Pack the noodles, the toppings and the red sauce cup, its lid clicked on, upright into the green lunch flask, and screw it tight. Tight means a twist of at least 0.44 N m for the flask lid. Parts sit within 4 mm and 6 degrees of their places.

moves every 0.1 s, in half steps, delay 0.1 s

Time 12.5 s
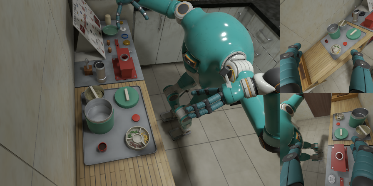C553 R501637461538562431408519467126t500425646i512574647m488574647e506650551 L554626340419559505537544582126t500575645i512426647m488426647e637656322

hold
B501501499
B502505498
B505511495
B508516493
B510520491
B512524489
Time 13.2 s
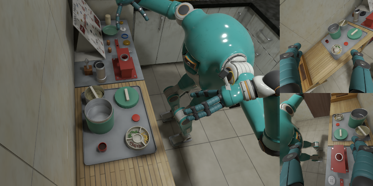C553 R501637458537562431407519468126t500425646i512574647m488574647e507650548 L552626336419559506538544582126t500575645i512426647m488426647e635656317

B513528487
B515531486
B516533485
B517535484
B518536483
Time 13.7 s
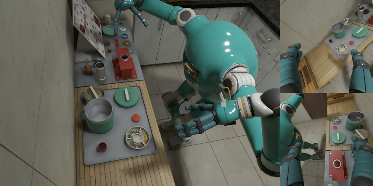C553 R499637446533562429406519473126t500425646i512574647m488574647e510650536 L545626322420559510542544580126t500575645i512426647m488426647e626656299

B518536483
B517535484
B516534485
B516532485
B515529486
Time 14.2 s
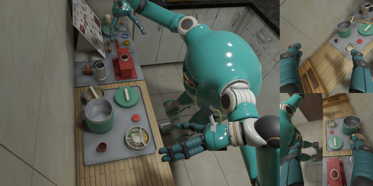C553 R496637432529562427404519479126t500425646i512574647m488574647e512650522 L534626306421559515547543577126t500575645i512426647m488426647e613656277

B513526488
B510522490
B508518492
B506513494
B504507497
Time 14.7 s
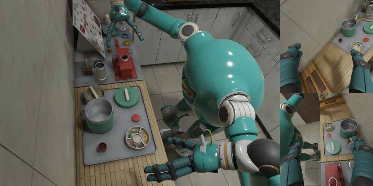C553 R494637422526562426403519483126t500425646i512574647m488574647e514650511 L526626294421559518550543575126t500575645i512426647m488426647e604656263

hold
hold
hold
hold
hold
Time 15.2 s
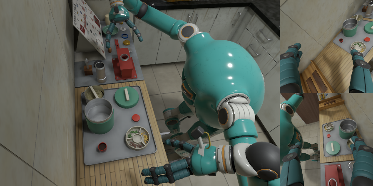C553 R493637422525562426403519483126t500425646i512574647m488574647e514650510 L524626293421559519550544575126t500575645i512426647m488426647e603656261

hold
hold
R493508495503498505500t500505500i500495500m500495500 L498514512505494493500t500495500i500505500m500505500
R484518487509496507500t500512500i500488500m500488500 L495530521512490486500t500488500i500512500m500512500
R477526480513496510500 L493542531515484482500t500488500i500512500m500512500
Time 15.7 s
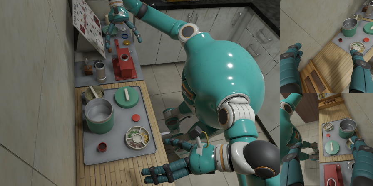C553 R492638421525564427403517483126t500428646i512571647m488571647e513650509 L524629295423561518550540577126t500572646i512429647m488429647e603655261

R471530478514494514500t500510499i500490499m500490499 L493548535517480478500t500490500i500511500m500511500
R471532478514494514500t500507499i500489499m500489499 L492550539520478475500t500493500i500511500m500511500
R471532478514494514500t500506500i500489500m500489500 L490552539520478475500t500494500i500511500m500511500
R471530478514494514500t500506500i500488500m500488500 L492552539518476476500t500495500i500511500m500511500
R471530478516494514500t500506500i500487500m500487500 L492550539516476476500t500494500i500511500m500511500
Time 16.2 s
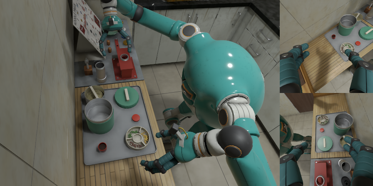C553 R484647415520576438403508479094t500442645i512553646m488553646e507649501 L522642305435574515539515591094t500558646i512447647m488447647e604650261

R471532478516492513500t500507500i500488500m500488500 L492552539516476476500t500493500i500511500m500511500
R471532478516492513500t500508500i500488500m500488500 L492552539516474476500t500492500i500511500m500511500
R471532478516492513500t500509500i500488500m500488500 L490552539514472476500t500491500i500512500m500512500
R471532478516492513500t500509500i500488500m500488500 L490550539513472478500t500491500i500505500m500505500
R471534478514492512500t500509500i500489500m500489500 L492550539513472478500t500491500i500505500m500505500
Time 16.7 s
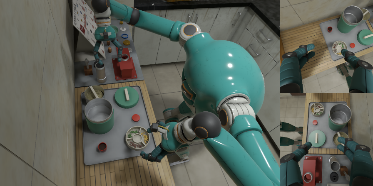C553 R476656409515587452404500472066t500453645i512535647m488535647e502648491 L520657315450586511515496599067t500547646i512463647m488463647e603635263

R473534478516492513500t500509500i500495500m500495500 L493552537511472477500t500492500i500503500m500503500
R475536480516492513500t500512500i500496500m500496500 L492552539509472479500i500501500m500501500
R477536478516492513500t500512500e490488470 L492552539509472479500t500493499i500508499m500508499
R477538480517492511500t500501500i500499500m500499500e493480477 L490552539507470479500t500497500i500501500m500501500
R477538480517492511500t500507498i500492498m500492498e494486475 L491552537507470479500t500493499i500505499m500505499
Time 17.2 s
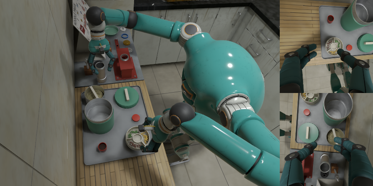C553 R469666403508594468407495463042t500468646i512527647m488527647e498647481 L519672326467594507486487598051t500537646i512468647m488468647e597609273

R478540483517492511500t500504500i500499500m500499500 L491552537505470479500t500498500i500498500m500498500e436454553
R480542483517490511500t500509498i500495499m500495499 L491554535505468481500e431476544
R482544485517490509500t500516496i500490498m500490498 L493556535503468480500e428492538
R484544486517490509500t500500501i500502501m500502501 L493554533503468480500e427508532
R484544486517490509500 L493556533501468480500e427516530
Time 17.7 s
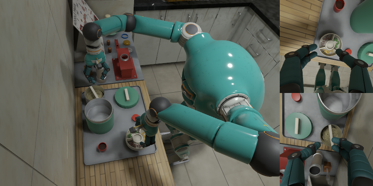C553 R463677399501599484411494454023t500480643i512519645m488519645e496646473 L517687336485599503454490588049t500534645i512468646m488468646e579598288

R484544486517492509500 L493556531499468482500e427538518
R486538488515492508500 L494548527498474484500e436562497
R490530488511494506500t500499500 L495538519500480488500e452572483
R495516493 L496524512501488494500e474548486
R498506498 Le491520493
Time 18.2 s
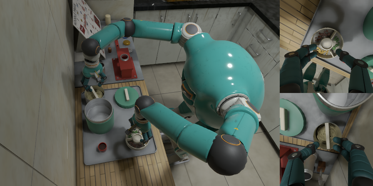C553 R460687396496600497415495447036t500473646i512525647m488525647e495647464 L516700343500600500433500574049t500534646i512467646m488467646e561610291

hold
hold
L500502500
hold
R500500500
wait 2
L500498498
L499496494498498502500
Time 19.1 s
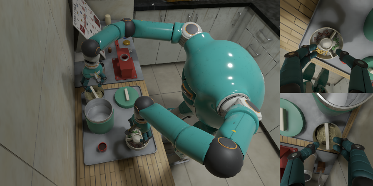C553 R460688396496600497415495447036t500473646i512525647m488525647e495648464 L516700343500600500433500574049t500534646i512467646m488467646e560612290

L498494488
L497492479496496501500
L496490471495494503500e515488496
L495486467493494505500e521484493
L495482463493492505500e523484493
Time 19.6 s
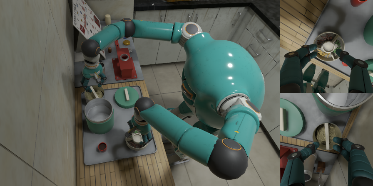C553 R459688396496600497415495447036t500473646i512525647m488525647e495648464 L515699339498600497431501572049t500534646i512467646m488467646e562611289

L496478455493490505500e528484490
L495476449493490507500e532484489
L498476447491488507500e532484489
L500472443491488507500e536486487
L503470440493486507500e543486484
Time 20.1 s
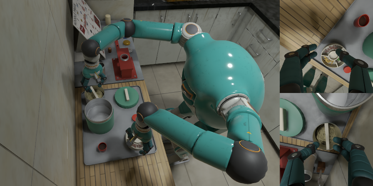C553 R460688396496600497415495447036t500473646i512525647m488525647e495648464 L514693326493599490424501565049t500534646i512467646m488467646e570607286

L505472438495484507500e545490482
L507472436495484507500e545494482
L511474439495484505500e545498480
L515478442497484506500e548502479
L516482444499484506500e548506479
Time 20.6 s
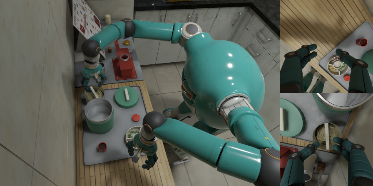C553 R460688396496600497415495447036t500473646i512525647m488525647e495648464 L515685309488598485416498554049t500534646i512467646m488467646e583605280

L520484448501484504500e548512479
L519490452503484505500e544518476
L520496458505486505500e540524476
L519502466508488503500e536528477
L518508476508490501500e529534478
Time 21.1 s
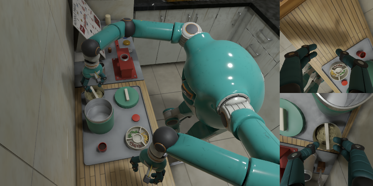C553 R460687396496600497415495447036t500473646i512525647m488525647e495647464 L520681295485598486409492541049t500534646i512467646m488467646e596609273

L514512484510492501500e521538479
L511516492510494499500e515542478
L508520499510498499500e507544479
L503522508512500498500e501546480
L499522518512502498500e495544481
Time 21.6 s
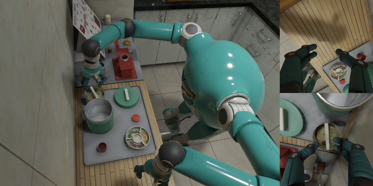C553 R460688396496600497415495447036t500473646i512525647m488525647e495648464 L524685292485599494407488534049t500534646i512467646m488467646e601621267

L498526524512504498500e486546486
L493522533510508497500e478546487
L491522537509510495500e469542489
L488518541508512497500e464536495
L489516545507514497500e464530497
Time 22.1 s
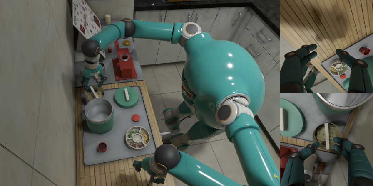C553 R460688396496600497415495447036t500473646i512525647m488525647e495648464 L523691300488599506408487537049t500534646i512467646m488467646e596633263

L489514547505516495500e458522500
L487510547503516496500e453522503
L487508547501516496500e453516505
L489506545501518496500e454510507
L492504543498518498500e456506510
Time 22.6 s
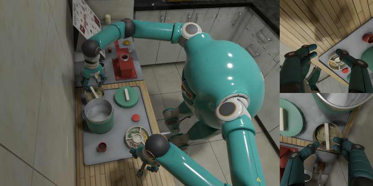C553 R460687396496600497415495447036t500473646i512525647m488525647e495648464 L519695314494599511415489552049t500534646i512467646m488467646e582640264

L494504540496516497500e458502512
L493500537496516497500e460496512
Re500500500 L493498533496516497500e462494513
L496498530494514497500e466492513
L498498526494512497500e468494513
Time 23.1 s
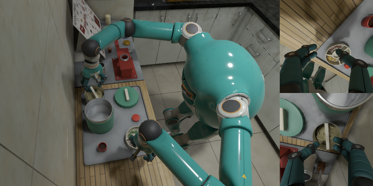C553 R459688396496600497415495447036t500473646i512525647m488525647e495647464 L518695323498600508423493564049t500534646i512467646m488467646e573640266

L497496522494512499500e472488514
L497498518494510499500e474488514
L498498516494508499500e478490511
L498498512494508499500e480492511
L499496508496506499500e487492508
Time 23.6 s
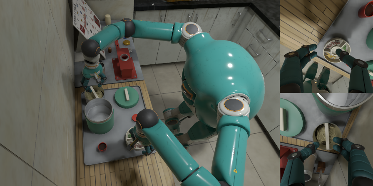C553 R460688396496600497415495447036t500473646i512525647m488525647e495648464 L517695329500600503430498571049t500534646i512467646m488467646e565637270

L501498508498504500500e491496505
Le495496503
L500500502
L500500500500500500500
hold
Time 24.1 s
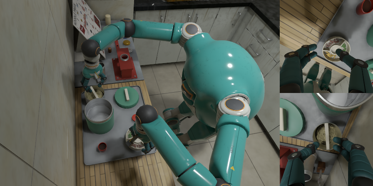C553 R460688396496600497415495447036t500473646i512525647m488525647e495648464 L517694330500600500432500574049t500534646i512467646m488467646e563636271

hold
R496512497500498500500 L499504510
R495524495t500504500i500495500m500495500 L497510520
R497532495t500505500i500494500m500494500 L496514530
R497534495t500505500 L497516534
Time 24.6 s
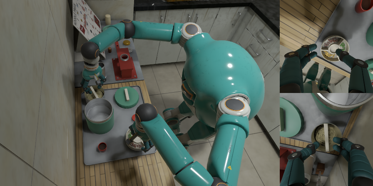C553 R459692395496600497416495446030t500475646i512522647m488522647e495650463 L516696334500600500433500574049t500534646i512467646m488467646e560637273

R499532496t500505500i500494500m500494500 L497518536
R500528498t500505500i500494500m500494500 L497518536
R500520500t500505500i500494500m500494500 L497514532
R500514500t500505500i500494500m500494500 L498512524
R500508500t500505500i500494500m500494500 L500506512
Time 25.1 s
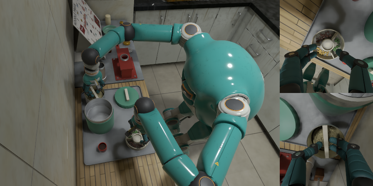C553 R459698395496600497416495446016t500482646i512515647m488515647e495653463 L516700342500600500433500574049t500534646i512467646m488467646e553640277

Rt500505500i500494500m500494500 L499502504
Rt500505500i500494500m500494500
Rt500505498i500495498m500495498 L500500500
Rt500517492i500486493m500486493
Rt500527484i500478488m500478488
Rt500530481i500475486m500475486
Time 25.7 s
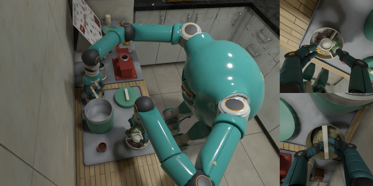C553 R458699395496600497416495446008t500486646i512511647m488511647e495654463 L516700343500600500433500574049t500534646i512467646m488467646e552641278

Rt500530482m500475487
Ri500475487
hold
R500496500
R500496502
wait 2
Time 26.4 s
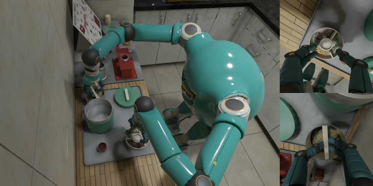C553 R458699395496600497416495446006t500488645i512510647m488510647e495654464 L516700343500600500433500574049t500534646i512467646m488467646e552641278

hold
R500468498
R501436496
R501408496
R503394496500498500500e500428486
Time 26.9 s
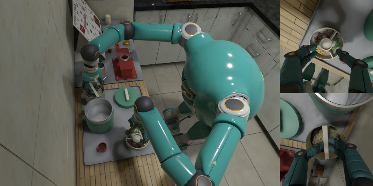C553 R458690395496600497416495446006t500488645i512510647m488510647e495651463 L516700343500600500433500574049t500534646i512467646m488467646e552641278

R503390496e506404489
R503394492e509410481
R511412469e511428463 Le500496500
R518442444e512448445
R521470424e512470433
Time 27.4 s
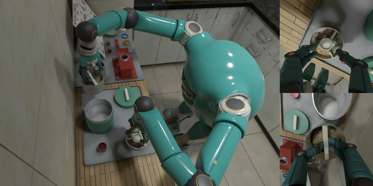C553 R460664390496600497416495446006t500488645i512510647m488510647e496630457 L516701343500600500433500574049t500534646i512467646m488467646e552640278

R524494417e511486427
R525508415e513496425
R524508419500500500500e517502428
R523506429e518498434
R519506442
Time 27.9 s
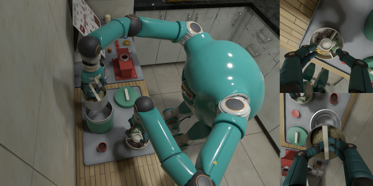C553 R467663368495600497416495446006t500488645i512510647m488510647e500626437 L516700343500600500433500574049t500534646i512467646m488467646e552640278

R511502467
R504498486
hold
hold
hold
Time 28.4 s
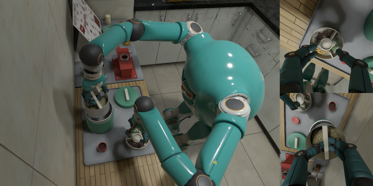C553 R469664362495600497416494446006t500488645i512510647m488510647e503625429 L516700343500600500433500574049t500534646i512467646m488467646e552640278

hold
hold
R500500500
hold
R502500500
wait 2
R501506504498500500500
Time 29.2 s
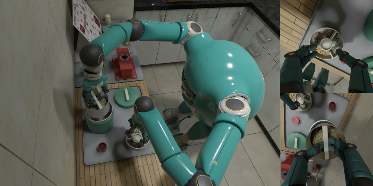C553 R469664362495600497416494446006t500488645i512510647m488510647e502626429 L516700343500600500433500574049t500534646i512467646m488467646e552640278

R505516507496500499500 L500502500
R505530505 L498512500
R502544500 L498524500
R500558500 L498532498
R500562500 L498534500
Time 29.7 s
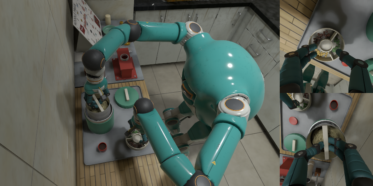C553 R470672362495600495416494446006t500488645i512510647m488510647e500630433 L515704343500600500433500574049t500534646i512467646m488467646e552641278

R500564502 L498532500
R500564502e493528509 L500528500t500496500i500504500m500504500
R500566500502500498500 L500520500t500495500i500505500m500505500
R500562498505500497500 L502512500t500495500
R500552498505500495500 L500506500t500495500i500505500m500505500
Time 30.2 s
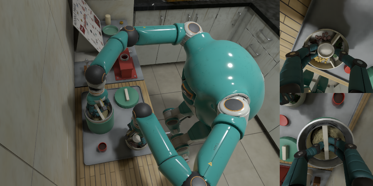C553 R469692362497600497416496446006t500488645i512510647m488510647e498641435 L515711343500600500433500574042t500530646i512471646m488471646e551646278

R500534500505500497500t500523488i500481491m500480491 L500502500t500499500i500501500m500501500
R500516500502500498500t500508497i500493498m500493498 Lt500487496i500509498m500509498
R500504500t500499500i500501500m500501500 Lt500475491i500518495m500519495
Rt500498500i500502500m500502500 Lt500469487i500524492m500524492
R500502500t500498499i500504500m500504500 Lt500471488i500522493m500523493
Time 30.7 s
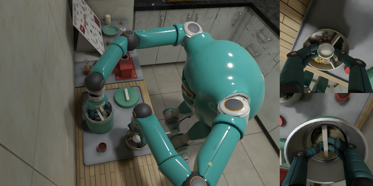C553 R469697362498600499416498446009t500485646i512511647m488511647e498644433 L515712343500600500433500574038t500528645i512473646m488472646e551646278

Li500523493
Ri500502500m500502500 Lt500473489i500522493m500522493
Lt500474490i500521494
Lm500521494
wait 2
R500470500 L498472500
R500438500 L496442501
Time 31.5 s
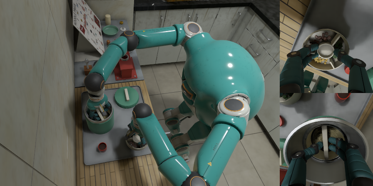C553 R470697362499600499416498446014t500483645i512514647m488514647e498644433 L515711343501600500433500574038t500527645i512473646m488473646e551646278

R500412500i500501500m500501500 L485420508t500475491i500520494
R501404504t500501501i500502500m500502500 L471410516
R500406524497494510500t500500501 L463408519
R501420549495488519500 L459410520
R501448573494484527500e485462603 L456416522
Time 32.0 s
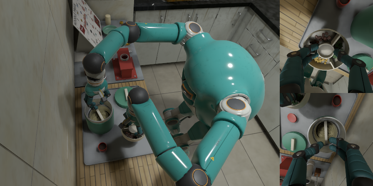C553 R469673366493600497418493443015t500484645i512515647m488516647e499633435 L508688346500600500433500574038t500527645i512473646m488473646e548637281

R503476587493480531500 L456426524t500476491m500520494
R504490598495478534500 L446450526
R503492604494478538500 L435474531
R504492608496478540500 L428494534e458494554
R504494608498478540500 L426504536e459498557
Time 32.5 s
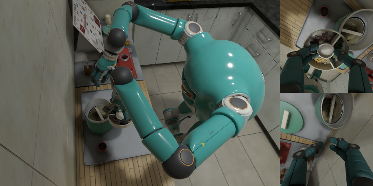C553 R469667391463592487437465430015t500484646i512516647m488516647e498628469 L493674353500600500433500574038t500527645i512473646m488473646e538631293

R505494606500480538500 L424508535e458502563
R503492606502482539500e562496626 L426510536
R504492596503484537500 L435510531
R505494579504486529500 L446506526
R503498549504492517500 L463504517
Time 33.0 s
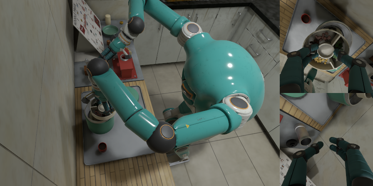C553 R469664419436574478467448422015t500484646i512516647m488516647e512628504 L474677363501600500433500574038t500527645i512473646m488473646e527631310

R500500516501498506500 L483502508
hold
R500500498 L498500500
hold
hold
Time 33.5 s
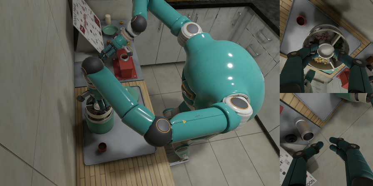C553 R469664423433571477471447420015t500484646i512516647m488516647e518629511 L470677364500600500433500574038t500527645i512473646m488473646e525632315

hold
hold
L501508496498498498500
L501518494
L501530496498500498500
L500536498
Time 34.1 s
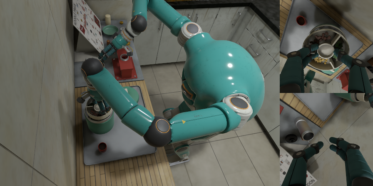C553 R469664423433571477471447420015t500484646i512516647m488516647e518629511 L470680364501600499432501573038t500527645i512473646m488473646e525633315

L502544500
L502546500
L502540500
L502530500t500481494i500516496m500515496
L502516500t500493499i500505499m500505499
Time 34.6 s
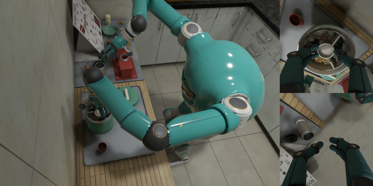C553 R469664423433571477471447420015t500484646i512516647m488516647e518629511 L470691363501600499432502573038t500527645i512473646m488473646e524638314

Lt500501500i500499500m500499500
L500500500t500502500i500498500m500498500
hold
Li500499500
hold
Lm500499500
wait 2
L500472500m500498500
